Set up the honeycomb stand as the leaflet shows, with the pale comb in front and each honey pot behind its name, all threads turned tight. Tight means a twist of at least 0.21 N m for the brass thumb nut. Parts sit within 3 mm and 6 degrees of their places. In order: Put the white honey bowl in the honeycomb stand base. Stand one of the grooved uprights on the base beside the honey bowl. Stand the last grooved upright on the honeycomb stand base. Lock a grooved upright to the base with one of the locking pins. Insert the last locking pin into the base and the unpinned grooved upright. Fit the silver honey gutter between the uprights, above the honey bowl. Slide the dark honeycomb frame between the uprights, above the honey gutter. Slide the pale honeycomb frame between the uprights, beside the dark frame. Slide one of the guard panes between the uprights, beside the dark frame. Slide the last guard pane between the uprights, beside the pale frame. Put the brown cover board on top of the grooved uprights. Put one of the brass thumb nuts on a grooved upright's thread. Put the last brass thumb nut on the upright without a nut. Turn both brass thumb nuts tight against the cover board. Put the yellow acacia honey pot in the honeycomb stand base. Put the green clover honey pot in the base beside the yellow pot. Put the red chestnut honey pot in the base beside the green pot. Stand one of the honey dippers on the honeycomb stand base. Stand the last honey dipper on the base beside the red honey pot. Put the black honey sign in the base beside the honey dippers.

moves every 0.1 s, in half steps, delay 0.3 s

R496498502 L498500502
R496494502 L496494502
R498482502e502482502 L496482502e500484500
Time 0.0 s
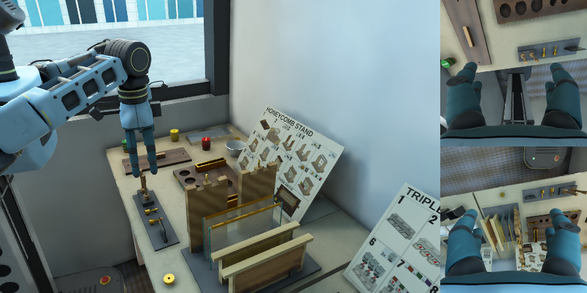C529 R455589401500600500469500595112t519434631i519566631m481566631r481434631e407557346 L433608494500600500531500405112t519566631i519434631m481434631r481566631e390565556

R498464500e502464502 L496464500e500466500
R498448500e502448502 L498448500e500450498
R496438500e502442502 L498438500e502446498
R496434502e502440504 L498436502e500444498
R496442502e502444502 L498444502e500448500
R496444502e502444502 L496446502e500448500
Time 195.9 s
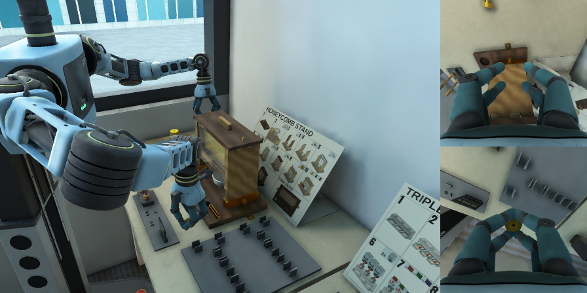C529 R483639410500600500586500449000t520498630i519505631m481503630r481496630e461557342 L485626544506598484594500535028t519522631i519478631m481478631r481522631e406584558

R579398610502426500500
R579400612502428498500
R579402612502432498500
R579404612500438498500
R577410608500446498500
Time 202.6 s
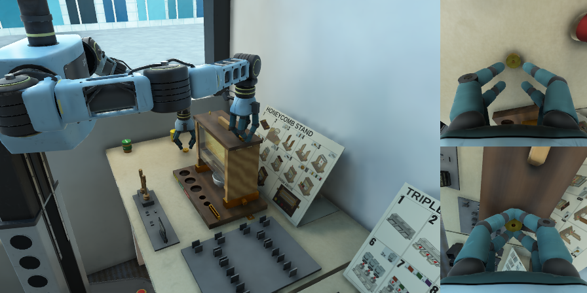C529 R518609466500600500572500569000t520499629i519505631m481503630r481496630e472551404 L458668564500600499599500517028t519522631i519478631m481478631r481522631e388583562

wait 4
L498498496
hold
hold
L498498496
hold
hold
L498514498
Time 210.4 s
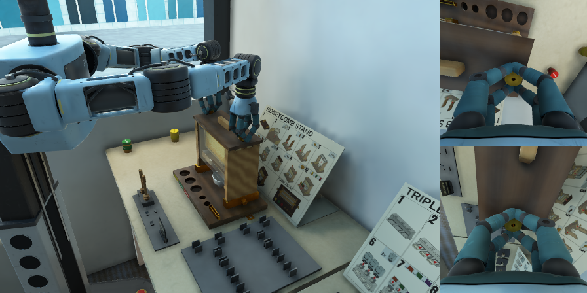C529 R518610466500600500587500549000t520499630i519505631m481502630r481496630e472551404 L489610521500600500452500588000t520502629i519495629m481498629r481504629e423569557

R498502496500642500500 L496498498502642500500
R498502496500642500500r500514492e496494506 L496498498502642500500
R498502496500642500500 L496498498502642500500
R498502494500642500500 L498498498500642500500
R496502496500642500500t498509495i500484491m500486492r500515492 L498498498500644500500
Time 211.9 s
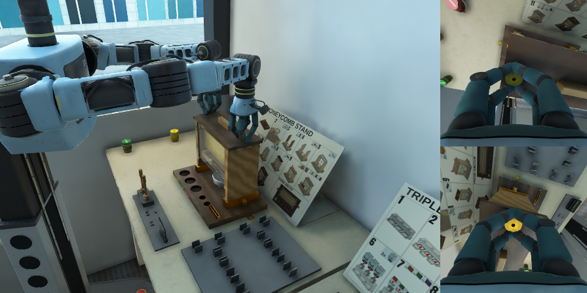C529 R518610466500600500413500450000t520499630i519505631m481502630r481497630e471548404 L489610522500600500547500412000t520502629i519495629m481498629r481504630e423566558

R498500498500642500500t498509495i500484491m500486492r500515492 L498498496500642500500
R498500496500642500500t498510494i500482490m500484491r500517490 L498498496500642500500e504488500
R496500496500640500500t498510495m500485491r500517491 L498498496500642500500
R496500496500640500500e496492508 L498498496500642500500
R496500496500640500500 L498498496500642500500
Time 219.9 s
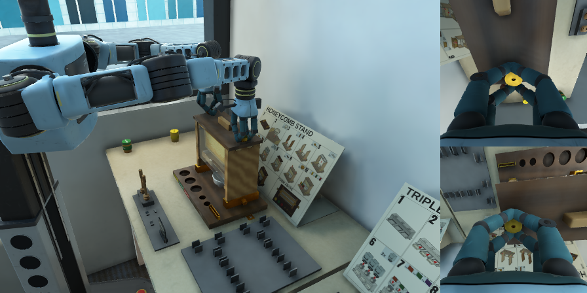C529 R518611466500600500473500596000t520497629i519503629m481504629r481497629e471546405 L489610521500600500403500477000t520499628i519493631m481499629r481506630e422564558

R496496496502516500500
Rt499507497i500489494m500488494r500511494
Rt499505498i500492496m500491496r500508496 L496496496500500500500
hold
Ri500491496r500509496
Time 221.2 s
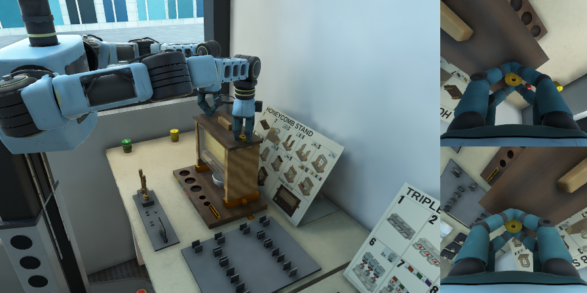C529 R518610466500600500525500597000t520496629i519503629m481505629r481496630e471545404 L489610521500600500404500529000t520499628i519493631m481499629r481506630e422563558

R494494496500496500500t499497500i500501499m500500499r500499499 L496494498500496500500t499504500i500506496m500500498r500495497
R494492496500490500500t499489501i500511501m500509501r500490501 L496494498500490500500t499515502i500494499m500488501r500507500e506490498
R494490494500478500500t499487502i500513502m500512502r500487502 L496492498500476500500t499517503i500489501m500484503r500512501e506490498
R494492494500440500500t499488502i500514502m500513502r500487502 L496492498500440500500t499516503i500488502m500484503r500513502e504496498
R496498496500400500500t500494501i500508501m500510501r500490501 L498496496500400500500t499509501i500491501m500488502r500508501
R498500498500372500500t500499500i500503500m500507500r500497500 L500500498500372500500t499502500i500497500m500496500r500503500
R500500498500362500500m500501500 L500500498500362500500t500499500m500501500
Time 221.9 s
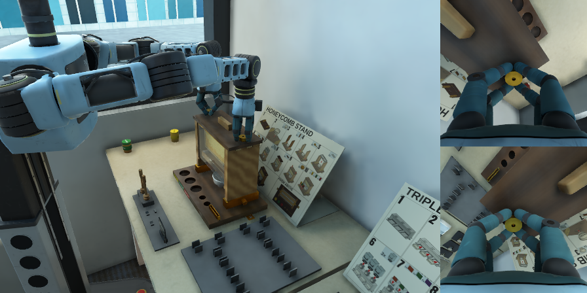C529 R517609465500600500516500599012t519485631i519513631m481513631r481486631e471544404 L489610521500600500402500520011t519514631i519487630m481488630r481513631e422562559

R500500496500360500500i500499500m500498500r500502500 L498500498500360500500i500501500m500502500
R498498496500358500500m500497500 L496498496500360500500
R496498496500358500500r500501500 L496496496500360500500
R496498496500358500500 L498498498500358500500
R496498498500358500500 L498498498502358500500
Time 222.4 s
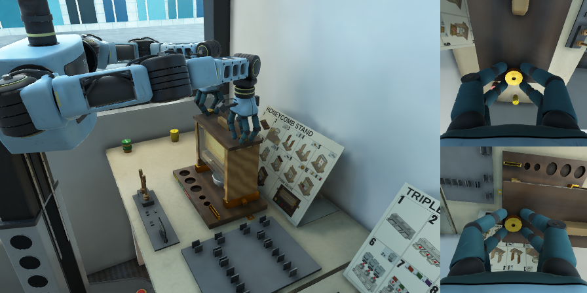C529 R518609465500600500430500571019t519482631i519518631m481519631r481482631e471546404 L489610522500600500426500433020t519518631i519482631m481482631r481518631e422564558

R498498498500358498500 L498498498502358500500
R498498498500358500500 L498498498500360500500
R498500496500358500500 L498498498500360500500
R496500496500358500500 L498500498500360500500
R496498496500360500500 L498498498502358500500
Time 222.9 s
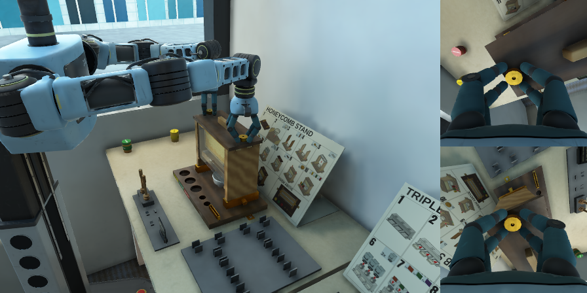C529 R517609466500600500401500483019t519482631i519518631m481518631r481482631e471547404 L489610521500600500512500401019t519518631i519482631m481482631r481518631e422565558

R498498496500360500500 L498498496500358500500
R498498496500358500500 L498498496500358500500e504500498
R498498498502358500500 L498498496500360500500
R498498498502358500500 L498498498500360500500
R498498496502358500500 L498498498500360500500
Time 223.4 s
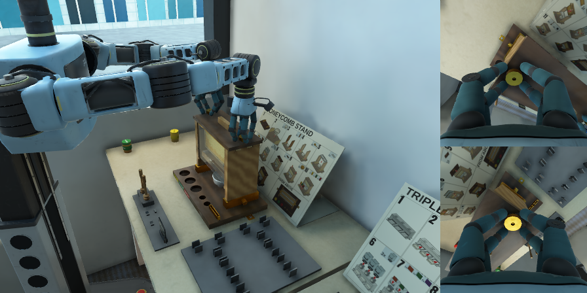C529 R517609465500600499466499406019t519482631i519518631m481518631r481482631e472549404 L489610522500600500592500461019t519518631i519482631m481482631r481518631e422566558

R496500496500358500500 L498498498500358500500
R496500496500358500500 L498498496500358500500
R496500498500360500500 L498498496500358500500
R498498496500358500500 L498498498500360500500
R498498496500358500500 L498498498500360500500
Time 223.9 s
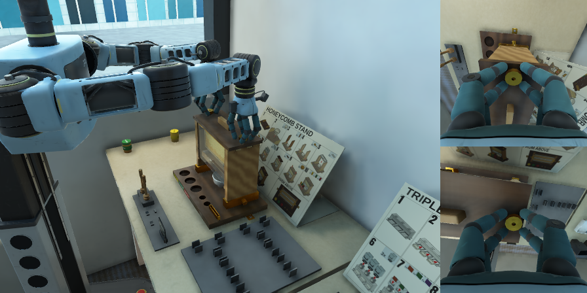C529 R517609465500600500573500432019t519482631i519518631m481518631r481482631e472550403 L489610522500600500572500569019t519518631i519482631m481482631r481518631e422567557

R498498496500358500500 L498500498500360500500
R496498498500364500500t500505500i500495500m500495500r500506500 L498498498500364500500t500495500i500505500m500505500r500495500
R496498498500390500500 L498498498500390500500
R496498498500422500500t500505500i500495500m500494500r500506500 L498498498500422500500t500494500i500505500m500505500
R498500496500456500500t500505500i500495500m500494500r500506500 L498498498500456500500t500494500i500505500m500505500r500495500
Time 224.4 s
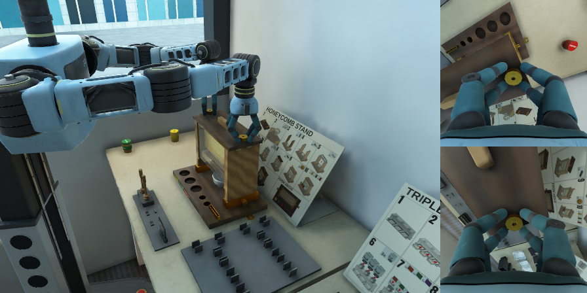C529 R518609465500600500598500520019t519482631i519518631m481518631r481482631e472550403 L489610521500600500487500599019t519518631i519482631m481482631r481518631e423569557

Rt500505500i500495500m500494500r500506500 L498498498500478500500t500494500i500505500m500505500
Rt500505500i500495500m500494500r500506500 L498500498500494500500t500494500i500505500m500505500r500495500
R496500498500506500500t500506500i500499500m500494500r500505500 L498500496500506500500t500495500i500505500m500505500r500495500
R496500498500526500500t500503499i500495498m500495498r500505498 L498500498500528500500i500506499m500505499r500495500
R496500498500554500500t500506496i500488494m500488494r500512494 L498500498500554500500r500495500
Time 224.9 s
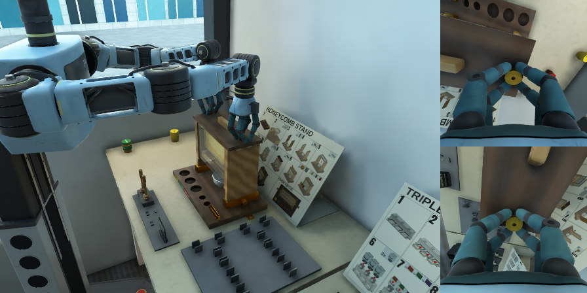C529 R518609465500600500572500569004t519490631i519511631m481511632r481491632e472551403 L489610522500600500435500576004t519509631i519489631m481490631r481511631e423570556

R496500498500588500500t500510495i500483493m500483492r500516492 L498500498500588500500t500493497i500509496m500508496r500493497
R496498496500616500500t500511495i500483492m500482491r500517491e498492506 L498500498500616500500t500489495i500516493m500515493r500486493
R496496496502634500500i500484492m500482491r500516491 L498498498500632500500t499487493i500520489m500519490r500481489
R496496496502640498500t499510495i500483491m500481490r500517490 L498498498500640500500r500482490
R496496496500642498500 L498498498500640500500t499493496i500516492m500513493r500485492
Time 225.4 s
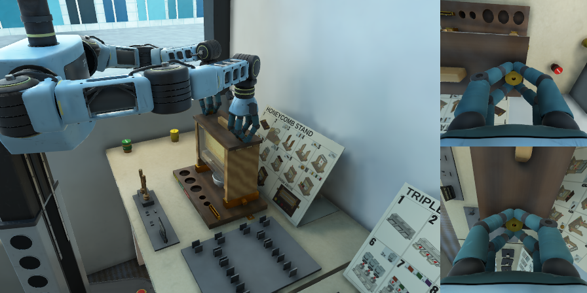C529 R518610465500600500591500540000t519497629i519505630m481506631r481497630e472551404 L489610521500600500466500594000t519504631i519493631m481494631r481507631e423569557

R496496496500642500500 L498496498500642498500t499491495i500519489m500515491r500483490
R496496496500642500500 L496496498500642498500
R496496496502642500500 L496496498500642498500
R496496496500642500500 L498496498502642500500r500483491
R496496496500642500500 L498496498502640500500
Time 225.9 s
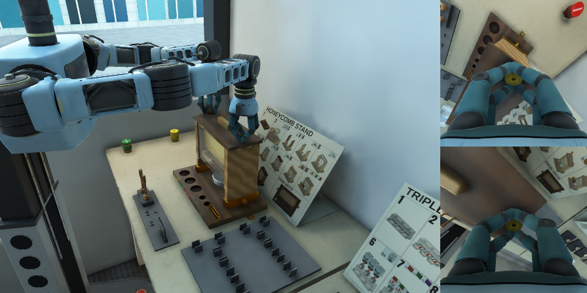C529 R518610466500600500581500442000t520498629i519504630m481504630r481498630e472549404 L489610521500600500563500578000t520500629i519494631m481499629r481505630e422568557

R496496496500642500500 L498496498500642500500m500514492
R496496496500642498500 L498496498500642498500i500520489
R496496496500642498500 L498496498500642498500
R496496496500642500500 L498496498500640498500
R496496496500642500500 L498496498500640500500
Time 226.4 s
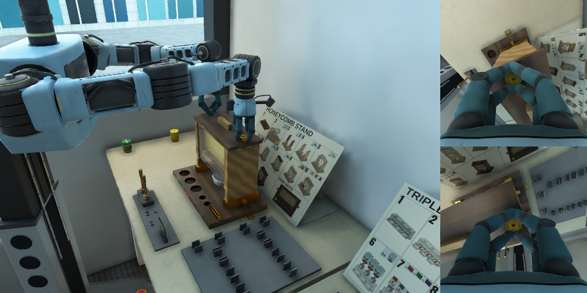C529 R518610466499600500500500400000t520497629i519504630m481503630r481498630e472549404 L489610521500600500600500494000t520499629i519493631m481499629r481506631e423567557

R496496496500642500500 L498496498500642500500
R496496496500640500500 L498496498500642500500
R496496496500640500500 L498496498500642500500
R496496496500642500500 L498496498500642500500
R496496496500642500500e494490506 L498496498500642500500
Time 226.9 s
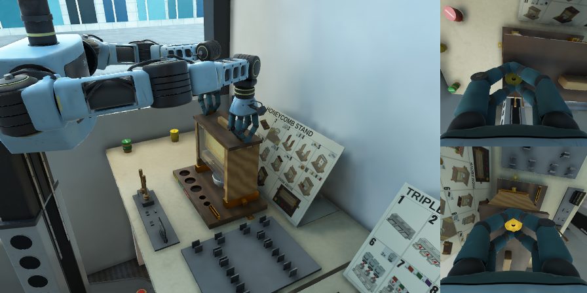C529 R518610466500600500408500461000t520497630i519504630m481503630r481498630e472548404 L489610521500600500534500406000t520499629i519493631m481499629r481506631e422565558

R496496496500642500500 L498496498500642500500e500490502
R496496496500642500500 L498496498500640498500
R496496496500642500500 L496496496500640500500
R496496494500642498500 L496496496500642500500
R494496496500642498500 L496496496500642500500
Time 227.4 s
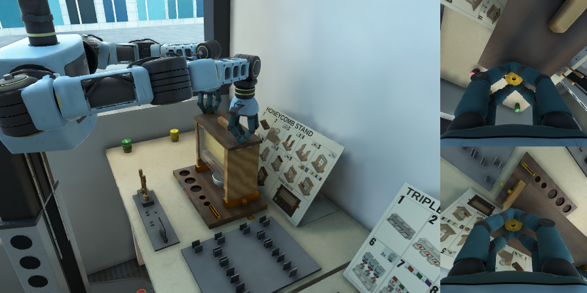C529 R518610466500600500420500560000t520497630i519504630m481503630r481498630e471546404 L489610522500600500435500424000t520499629i519493631m481499629r481507631e422564558

R494496494500634498500 L496496496500634500500
R494496496502594500500 L496496496500594500500
R494496496502548500500 L496496496502550500500
hold
hold
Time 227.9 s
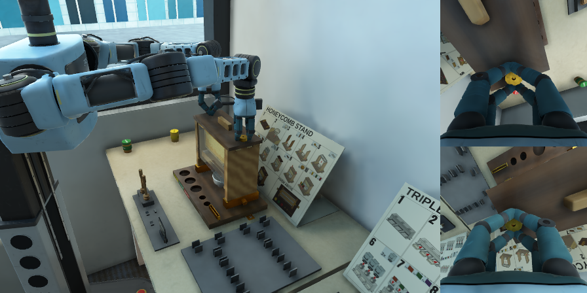C529 R518610465500600499511501599000t520498629i519504630m481503630r481498630e471545404 L489610522500600500401500517000t520499629i519493632m481499629r481506631e422563558

R494496496500500500500 L496496496500500500500t498494497i500519491m500511494r500484492
Lt498495498i500517492m500509495r500486493
Rt499509495m500484490r500516491 Lt499494497i500517491m500510494r500485492
Rt499504497i500490494m500490494r500509494 Lt499500499i500511494m500504497r500491495
R494496496500496500500t499493500i500503499m500504499r500495499 L496496498500496500500t499510501i500499497m500492500r500503498
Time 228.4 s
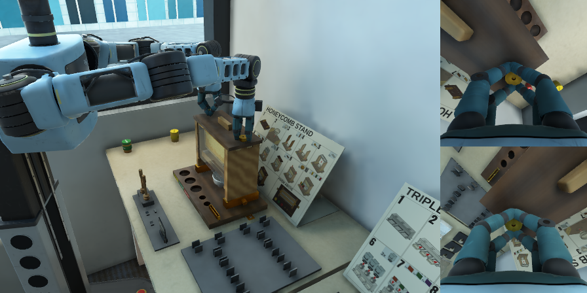C529 R518610465500600500523500597000t520498629i519504630m481503630r481498630e471544404 L489610522500600500404500530000t520499629i519492632m481499629r481506631e422563558

R494496496500490500500t499486502i500512501m500513501r500486501 L496496498500490500500t499517502i500490500m500484502r500511500
R494496496500476500500t499485502i500514501m500515501r500485501 L496496498500476500500t499518503i500488501m500483503r500512501
R496498496500440500500t499489501i500513501m500514501r500485501 L496496496500440498500t499514501i500489501m500485502r500511501
R498500496500400500500t499496501i500506501m500510501r500492501 L498500498500400500500t499505501i500495501m500493501r500504501
R500500498500372500500i500501500m500503500r500498500 L500500498500372500500t499500500i500499500m500499500r500501500
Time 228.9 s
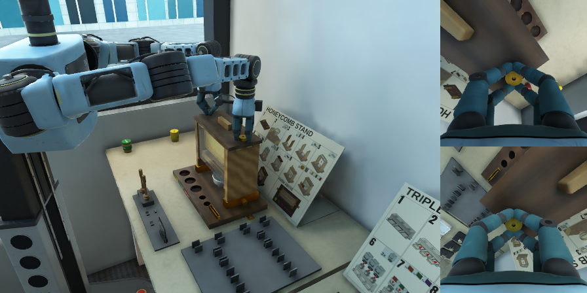C529 R518610465500600500520500598006t519488630i519510630m481510630r481490630e471544404 L489610522500600500403500526007t519511630i519488631m481490630r481512630e422563558

R500498498500362500500t500501500i500499500m500498500r500501500 L500500498500362500500t500498500
R498498496500360500500r500502500 L498498496500360500500t500498500m500502500
R496498496500360500500 L496498496500360500500
R496500496500358500500 L496498498500360500500
R496500498500358500500 L498498498500358500500e504498498
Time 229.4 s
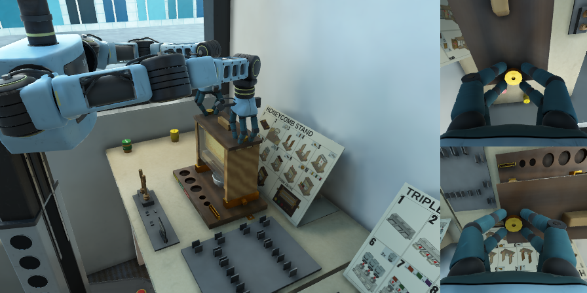C529 R518610466500600500445500583020t518482631i519518631m481519631r481481631e471546404 L489610522500600500413500450021t518519631i519482631m481481631r481518631e422564558

R498498498500358500500 L498498498500358500500
R498498496500360500500 L498498498500358500500
R496498496500360500500 L498498498502360500500
R496498496500360500500 L498498498502360500500
R496500496500358500500 L498498496500358500500
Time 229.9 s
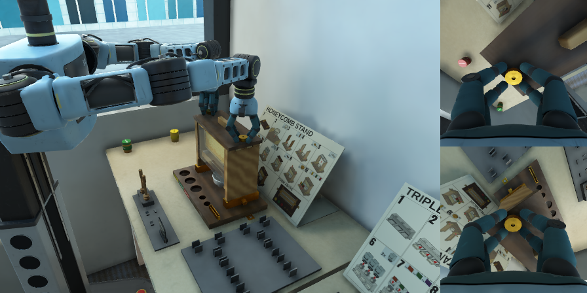C529 R517610466500600500400500493019t519482631i519518631m481518631r481482631e471547404 L489610521500600500501500400020t518518631i519482631m481482631r481518631e422564558

R498500496502358500500 L498498496500358500500
R498498496502358500500 L498498498500358500500
R498498496500360500500 L498498498500360500500
R498498498500360500500 L498498498500360500500
R496498498500358500500 L498500496500360500500
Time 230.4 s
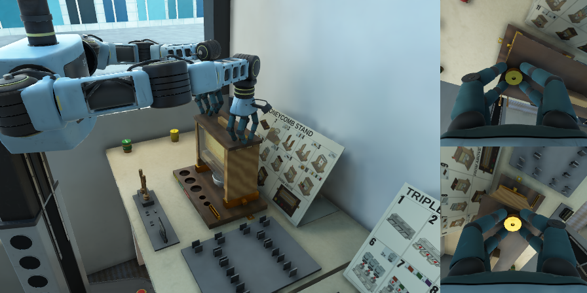C529 R517610465500600500448500415019t519482631i519518631m481518631r481482631e472548404 L489610521500600500582500443020t518518631i519482631m481482631r481518631e422565558

R496498498500358500500 L498498498500358500500
R498500496500358500500 L498498498500358500500
R498500496500360500500 L498498498500358500500
R498498496500360500500 L498500496500360500500
R496498496500360500500 L498498496500360500500
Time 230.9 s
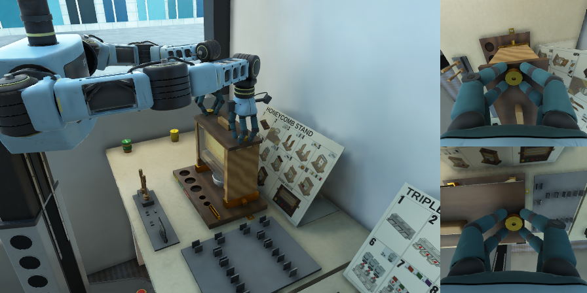C529 R517610466500600500557500418019t519482631i519518631m481518631r481482631e472549404 L489610522500600500585500552020t518518631i519482631m481482631r481518631e422567557

R496498496500358500500 L498498496500360500500e506502496
R496498496500358502500 L498498498500358500500
R498498498500364502500t500505500i500495500m500495500r500504500 L498500498500364500500t500494500i500506500m500506500r500495500
R498498498500390500500 L498498498498390500500
R498500498500422500500t500505500m500495500r500504500 L498498498498422500500t500494500i500506500m500506500r500495500
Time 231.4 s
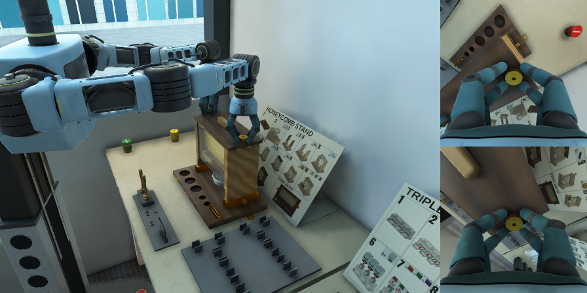C529 R517610465500600500600500509019t519482631i519518631m481518631r481482631e472550403 L489610521501600500497500600020t518518631i519482631m481482631r481518631e423568557

R498500496500456500500t500505500i500495500m500495500r500504500 L498498498500456500500t500494500i500506500m500506500r500495500
R496500496500480500500t500505500i500495500m500495500r500504500 L498498498500478500500t500494500i500506500m500506500r500495500
Rt500505500i500495500m500495500r500504500 L498500498500494500500t500494500i500506500m500506500r500495500
R496500498500506500500t500505500i500495500m500494500r500504500 L498500498500506500500i500506500m500505500r500495500
R498500498500528500500t500505500i500501500m500494500r500504501 L498500498500528500500r500495500
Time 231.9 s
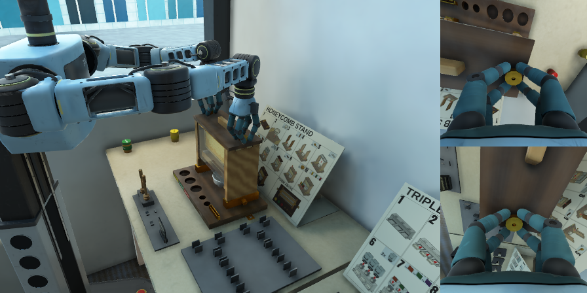C529 R517610465500600500574500567008t519488631i519513631m481512631r481487631e472551403 L489610521500600500437500578005t518510631i519489631m481489631r481512631e423569557

R498500498500554500500m500494499r500504500 L498500498500554500500t500495498i500506497m500507497r500496498
R498500496502588500500t500502499i500497499m500496498r500501499 L498500498500588500500t500492496i500511495m500511495r500491496
R496498496502616500500t500507497i500488496m500489495r500508496 L498500498502616500500t500490495i500515492m500515492r500487493
R496498496502634500500t500511494i500481492m500482491r500515493 L498498498502632500500t500488493i500520489m500519489r500481490
R496498496500640500500t500514493i500479490m500479489r500518491 L496498498500640500500t499488494i500520489m500519489r500481490
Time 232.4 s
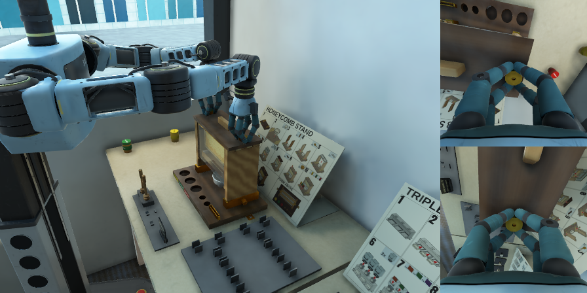C529 R517610465500600499584500554000t519494632i519510631m481508632r481492631e472551404 L489610521500600500451500587000t519505631i519493632m481494632r481508631e423569557

R496498496500640500500 L496496498500642500500t499491495
R496496496500640498500e500494508 L496496498500642500500t499490495m500516491r500483491
R496496496500642498500 L496496498500642498500
R496496496500642500500 L498496498500640498500
R496496496500642500500i500482490 L498496498500642498500
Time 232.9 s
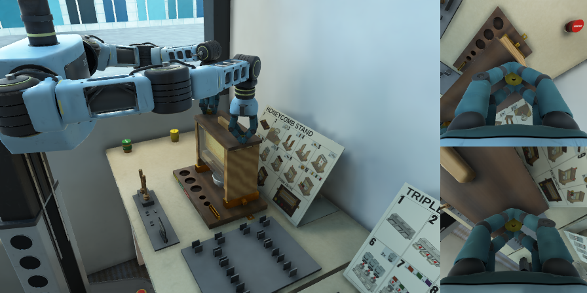C529 R518610465500600500592501460000t520498630i519505630m481503630r481497629e472550403 L489610521500600500546500589000t520500629i519494631m481500629r481506631e422568557

R496496496500642500500 L498498498502642500500i500522488
R496498498500642500500 L498498498502642500500
R496498498500642500500 L498498498500642500500
R496496498500640500500 L498498498500640500500
R498496496500640500500 L498498498500640498500
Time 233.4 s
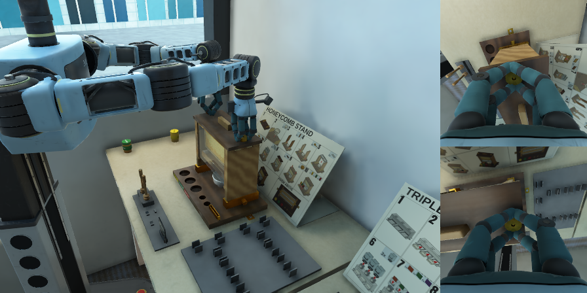C529 R517610465500600500510500400000t520498630i519505631m481502630r481497629e472549403 L489610521500600500600500504000t520499629i519493632m481500629r481507631e423567557

R498496496500642500500e496490506 L498498498500642498500t498492496
R498496496500642500500 L498498498500642500500
R496496496500642500500 L498498498500642500500
R496496496500642500500 L498498498500642500500r500480489e500488502
R496496496500642500500 L498498496500642500500
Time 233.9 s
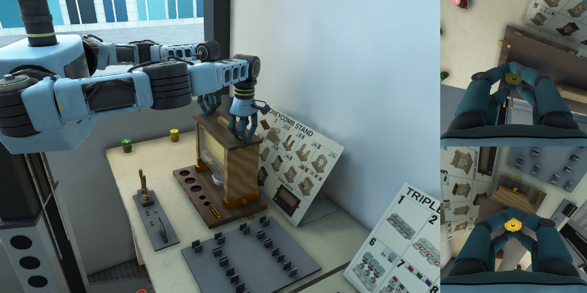C529 R517610465500600500425500434000t520498630i519505631m481502630r481497629e472549404 L489610521500600501562500421000t520499629i519493632m481500629r481507631e422566558

R496496496500642500500t498511494 L498498496500642500500
R496496496500640498500 L496498496500642502500
R496496496500640498500 L496498496500642502500
R496496496500642500500 L496498496500642500500
R496496496502642500500 L496498496500642500500
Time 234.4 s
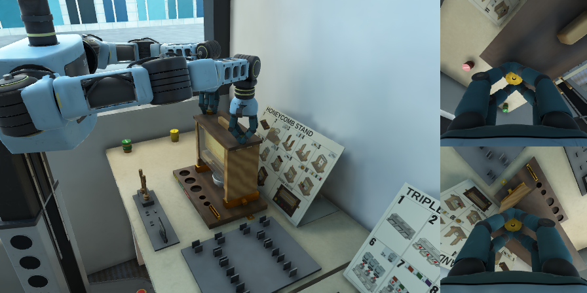C529 R518610466500600500410500543000t520498630i519505631m481502630r481497629e471546404 L489610522501600500452501412000t520499629i519493632m481501629r481508632e422563558

R496496496502642500500 L496498496500642500500
R494496496502634498500 L496498496502634502500
R494496494500594500500 L496498496500594500500
R494496496500550500500 L496498496500550500500
hold
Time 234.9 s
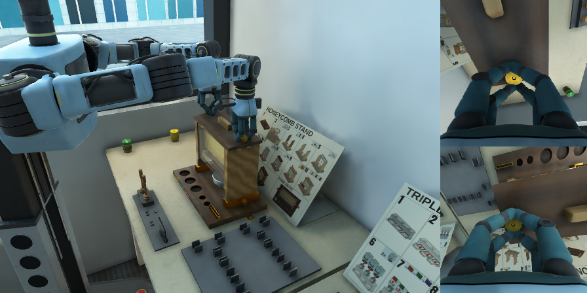C529 R518610466500600500482500598000t520498630i519505631m481502630r481496629e471545404 L489610522501600500401501488000t520499629i519492632m481501629r481508632e422563558

R494496496 Lt499493496i500521489m500512493r500481490
Lt499492496i500522488m500513492r500479489
Ri500482490 Lr500480489
Rt499504497i500489493m500491494r500508495 L496498498502498500500t499498498i500515492m500506496r500487493
R494496496500496500500t499493500i500502498m500504499r500496500 L496498498502496500500t499509501i500501497m500492500r500499497
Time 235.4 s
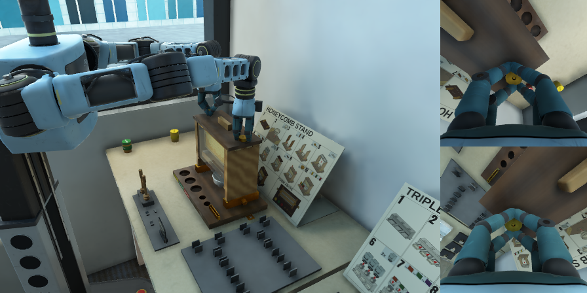C529 R518610466500600500524500597000t520498630i519505631m481502630r481497629e471545404 L489610521500600499405501530000t520499629i519493632m481501629r481508632e422563559

R496496496500490500500t499485502i500512501m500514501r500487502 L496498498502490500500t499516502i500490499m500483502r500509499
R496496496500476500500t499484502i500513501m500516501r500486502 L494496496500476500500t499518503i500488500m500481503r500511501
R494496496500438498500t499488501i500512501m500515501r500486501 L496496496500440500500t499515502i500488500m500482503r500511501
R496500498500400500500t499496500i500506500m500508500r500494500 L498498498500402500500t499506500i500494500m500487501r500505500
R500500496500372500500t499500500i500501500m500501500r500499500 L500500498500374500500t499500500i500499500m500497500r500501500
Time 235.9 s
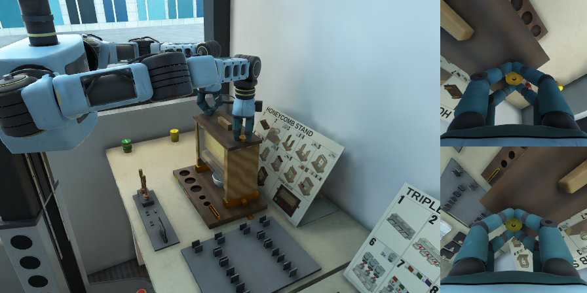C529 R518610465499600500522500597001t520492630i519508630m481507630r481493630e471545404 L489610522500600500404500528000t520507630i519492631m481496629r481509630e422563558

R500500496500364500500 L500500498500364500500m500502500
R498498496500360500500t500501500 L498500498500362500500t500498500m500504500
R496498496500360500500 L496498498500360500500
R496498496500360500500 L496498498500360498500
R496500498500360500500 L498498498500360498500e500500500
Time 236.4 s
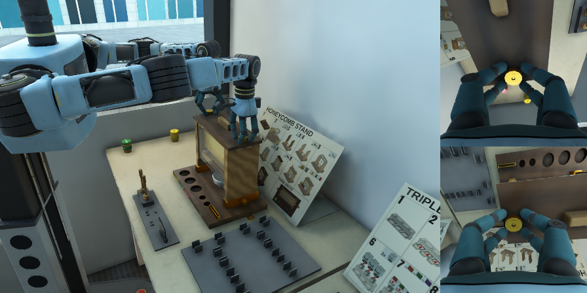C529 R518610465500600500454500589020t518482631i519518631m481519631r481482631e471546404 L489610521500600500408500460021t518518631i519482631m481480631r481518631e422564558

R498500498500360500500 L498498498500362500500
R498500498500360500500 L498498498500362500500
R498498496500360500500 L498498496500360500500
R496498496500360500500 L498498496500360500500
R496498496500360500500 L498498496500360500500
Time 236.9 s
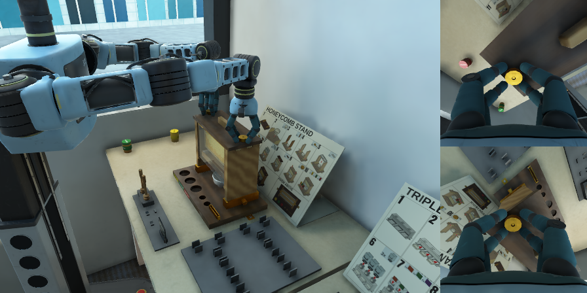C529 R517610465500600500400500505019t518482631i519518631m481518631r481482631e471547404 L489610522500600500488500401019t518518631i519482631m481482631r481518631e422564558

R496498496500360500500 L498498498500362500500
R498498496502360500500 L498498498500362500500
R498498498502360500500 L498498498500360500500
R498498498502360500500 L498498498500360500500
R498500498500360500500 L498500496500360500500
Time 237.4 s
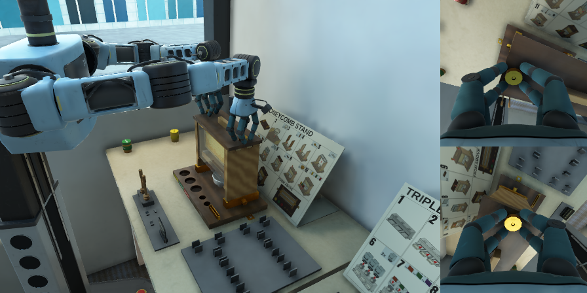C529 R517610465500600499455499411019t518482631i519518631m481518631r481482631e472549404 L489610521500600500585500448019t518518631i519482631m481482631r481518631e422566558

R498500496500360500500 L498498496500362500500
R496500496500360500500 L498498496500362500500
R496498496500360500500 L498498498500362500500e504500498
R498498496500360500500 L498498498500360500500
R498498496500360500500 L498498498500360500500
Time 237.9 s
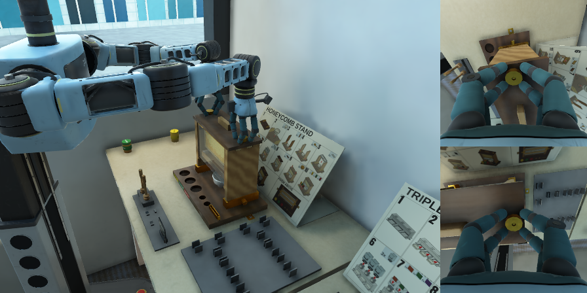C529 R517610466500600500555500416019t518482631i519518631m481518631r481482631e472550404 L489610521501600500588500547019t518518631i519482631m481482631r481518631e422568557

R498498498500360500500 L498498498500360500500
R496498498500362500500 L498500498498360500500
R496498496500366500500t500505500i500495500m500496500r500505500 L498500498498366500500t500495500i500505500m500505500r500495500
R496500496500392500500 L498498498498392500500
R498500496500422500500t500505500m500496500r500505500 L498498498500424500500t500495500m500505500r500495500
